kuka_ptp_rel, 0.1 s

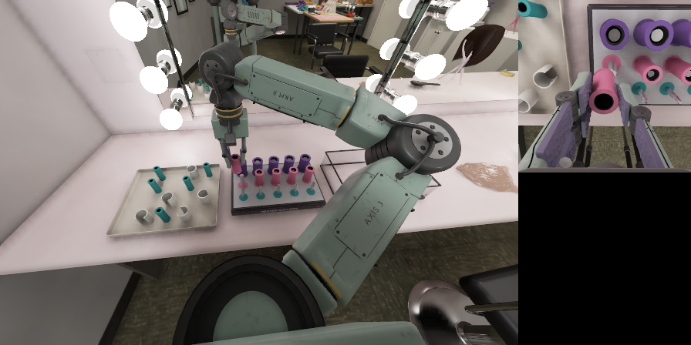R joints 59 106 -68 118 -65 100 -116, 611 25 172, 0 1 -100, 0 -100 -1, 28. Torso joints 566. Base. Head -6 49. Camera 234 -8 533, 66 -7 -75, -10 -100 0

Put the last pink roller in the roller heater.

PTP_REL {A1 0.63, A2 -0.50, A3 -0.28, A4 0.45, A5 -0.50, A6 -0.16, A7 -0.39}
GRIP(23.9)
